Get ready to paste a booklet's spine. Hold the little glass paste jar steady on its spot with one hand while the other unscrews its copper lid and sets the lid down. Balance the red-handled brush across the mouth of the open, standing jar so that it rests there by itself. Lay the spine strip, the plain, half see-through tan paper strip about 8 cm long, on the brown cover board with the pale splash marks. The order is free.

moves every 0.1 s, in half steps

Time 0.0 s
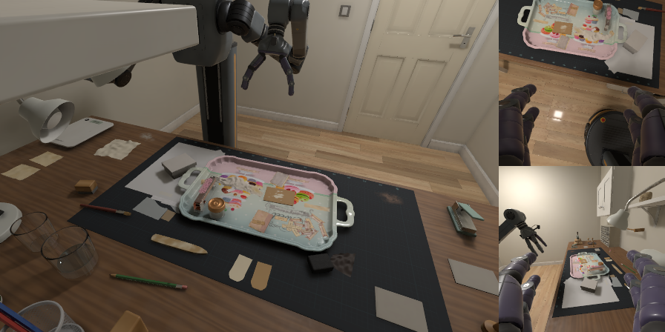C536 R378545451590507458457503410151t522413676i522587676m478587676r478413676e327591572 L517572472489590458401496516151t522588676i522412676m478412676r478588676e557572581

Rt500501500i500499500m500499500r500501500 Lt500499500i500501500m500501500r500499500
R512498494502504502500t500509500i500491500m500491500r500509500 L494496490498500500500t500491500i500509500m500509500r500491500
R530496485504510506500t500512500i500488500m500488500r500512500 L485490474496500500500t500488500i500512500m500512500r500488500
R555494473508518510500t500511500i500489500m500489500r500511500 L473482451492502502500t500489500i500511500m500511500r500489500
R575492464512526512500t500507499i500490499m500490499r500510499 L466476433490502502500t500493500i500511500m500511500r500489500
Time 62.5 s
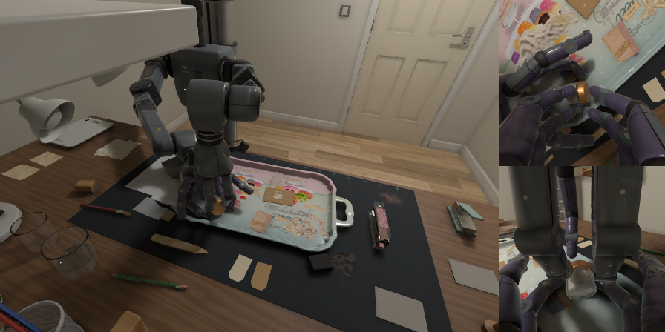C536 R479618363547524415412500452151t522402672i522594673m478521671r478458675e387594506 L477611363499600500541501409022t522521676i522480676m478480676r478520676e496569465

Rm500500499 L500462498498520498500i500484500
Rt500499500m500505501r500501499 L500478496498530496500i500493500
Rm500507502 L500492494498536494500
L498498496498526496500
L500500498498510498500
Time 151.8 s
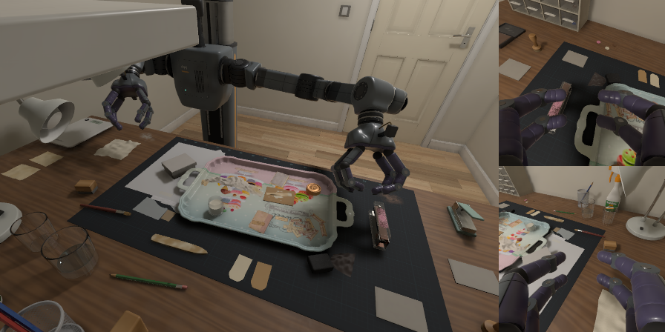C536 R399591431514557419401500483053t522464676i522536676m478536676r478464676e306578544 L574599357490569429401491506046t522533656i522468656m478468656r478533656e564581505

L536496485484528490500
L530496487484524492500
L526500489486518494500
L522504491490514494500
L520510491
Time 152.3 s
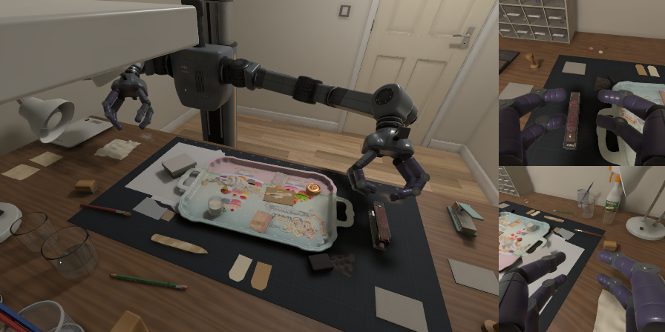C536 R399591431514557419401500483053t522464676i522536676m478536676r478464676e306578544 L581599353480562424403500525046t522533656i522468656m478468656r478533656e561583501

L518514492498504498500
L516518494
L516518494
L510512496
hold
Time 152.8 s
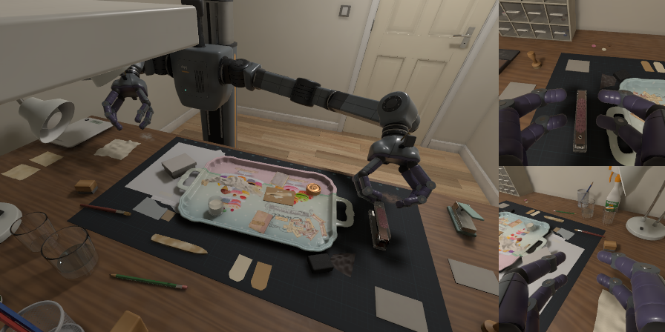C536 R399591431514557419401500483053t522464676i522536676m478536676r478464676e306578544 L585604352479562424404500527046t522533656i522468656m478468656r478533656e559584497

hold
hold
L496518490t500497500i500503500m500503500r500497500
L495538480t500497499i500504498m500504499r500496498
L493546476t500498500i500502500m500502500r500497500
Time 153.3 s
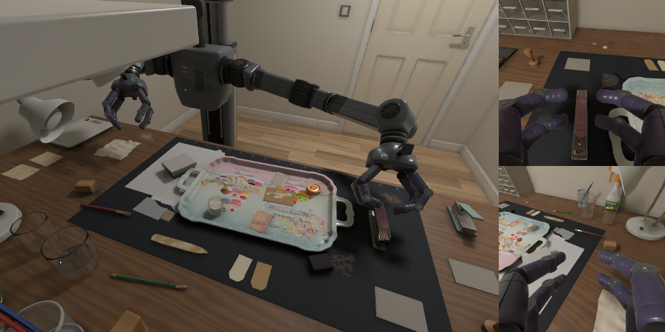C536 R399591431514557419401500483053t522464676i522536676m478536676r478464676e306578544 L584609349479562424404500527040t522530655i522471655m478470655r478530655e557586495

L495542480498500500500t500497499i500505498m500504498r500496498
L496534488t500499501i500500501m500500501r500500501
L498528494500500500500t500498500i500504499m500505499r500496499
L500526496t500501501i500498501m500499501r500501501
L498524498t500501500
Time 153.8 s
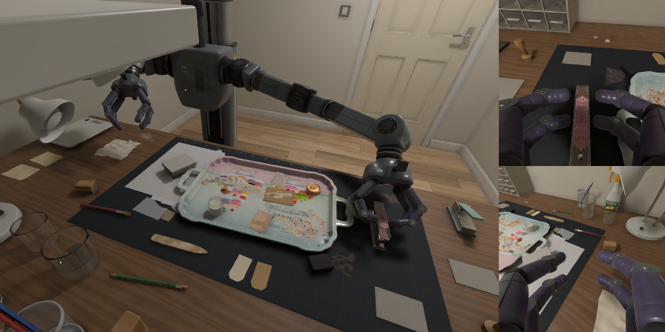C536 R399591431514557419401500483053t522464676i522536676m478536676r478464676e306578544 L583618346479562424404500527037t522529656i522472655m478473655r478528655e554589492

L498514498m500497501
hold
hold
hold
Lt500495500i500504500m500504500r500496500
Lt500487500i500512500m500512500r500488500
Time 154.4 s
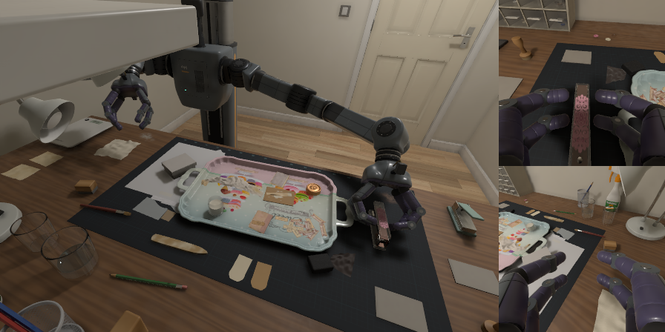C536 R399591431514557419401500483053t522464676i522536676m478536676r478464676e306578544 L583619346479562424404500527034t522526656i522473656m478473656r478527656e554589492

Lt500488500i500512500m500512500
Lt500491500i500512500m500512500r500488500
Lt500494500i500505500m500505500r500495500
Lt500495500i500499500m500505500r500495500
Lt500505499i500503498m500502498r500497498
